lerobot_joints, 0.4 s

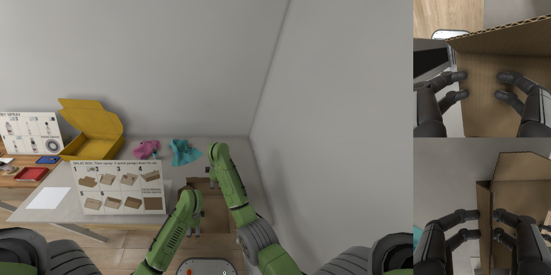R joints -22 -9 57 63 122 145 -37, 475 -41 101, 2 0 -100, -100 -1 -2, 0, tips 19 -10 126, 18 6 125, -18 6 125, -18 -10 125. L joints -30 -34 42 95 133 132 -17, 305 61 1, -3 -1 -100, 100 2 -3, 45, tips 18 30 130, 18 -31 131, -18 -30 131, -18 30 130. Torso joints 792. Base. Camera 109 1 783, 72 1 -70, 1 -100 0
{"right_j1.pos": -21.6, "right_j2.pos": -8.5, "right_j3.pos": 57.4, "right_j4.pos": 63.4, "right_j5.pos": 122.1, "right_j6.pos": 144.8, "right_j7.pos": -36.6, "right_grip.pos": 0, "right_thumb_x.pos": 18.8, "right_thumb_y.pos": -9.6, "right_thumb_z.pos": 126.4, "right_index_x.pos": 18.4, "right_index_y.pos": 6.3, "right_index_z.pos": 125.1, "right_middle_x.pos": -18.4, "right_middle_y.pos": 6.2, "right_middle_z.pos": 125.3, "right_ring_x.pos": -18.4, "right_ring_y.pos": -9.9, "right_ring_z.pos": 125.3, "left_j1.pos": -29.9, "left_j2.pos": -33.9, "left_j3.pos": 42.2, "left_j4.pos": 94.7, "left_j5.pos": 133.0, "left_j6.pos": 132.1, "left_j7.pos": -17.4, "left_grip.pos": 36, "left_thumb_x.pos": 18.2, "left_thumb_y.pos": 30.2, "left_thumb_z.pos": 130.5, "left_index_x.pos": 18.4, "left_index_y.pos": -31.3, "left_index_z.pos": 131.1, "left_middle_x.pos": -18.4, "left_middle_y.pos": -30.0, "left_middle_z.pos": 131.1, "left_ring_x.pos": -18.4, "left_ring_y.pos": 29.6, "left_ring_z.pos": 130.2, "t1.pos": 792.5, "forward.pos": 0.0, "left.pos": 0.0, "turn_left.pos": 0.0}

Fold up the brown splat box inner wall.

{"right_j1.pos": -23.9, "right_j2.pos": -18.8, "right_j3.pos": 64.8, "right_j4.pos": 67.7, "right_j5.pos": 117.6, "right_j6.pos": 150.6, "right_j7.pos": -39.2, "right_grip.pos": 0, "right_thumb_x.pos": 18.7, "right_thumb_y.pos": -1.2, "right_thumb_z.pos": 120.7, "right_index_x.pos": 18.4, "right_index_y.pos": -12.6, "right_index_z.pos": 109.3, "right_middle_x.pos": -18.4, "right_middle_y.pos": -12.7, "right_middle_z.pos": 107.9, "right_ring_x.pos": -18.4, "right_ring_y.pos": 11.4, "right_ring_z.pos": 110.9, "left_j1.pos": -28.9, "left_j2.pos": -32.2, "left_j3.pos": 41.4, "left_j4.pos": 92.0, "left_j5.pos": 133.7, "left_j6.pos": 132.1, "left_j7.pos": -18.4, "left_grip.pos": 44, "left_thumb_x.pos": 19.2, "left_thumb_y.pos": 41.1, "left_thumb_z.pos": 135.5, "left_index_x.pos": 18.4, "left_index_y.pos": -30.7, "left_index_z.pos": 130.6, "left_middle_x.pos": -18.4, "left_middle_y.pos": -29.8, "left_middle_z.pos": 131.1, "left_ring_x.pos": -18.4, "left_ring_y.pos": 47.5, "left_ring_z.pos": 136.2, "t1.pos": 791.2, "forward.pos": 0.0, "left.pos": 0.0, "turn_left.pos": 0.0}
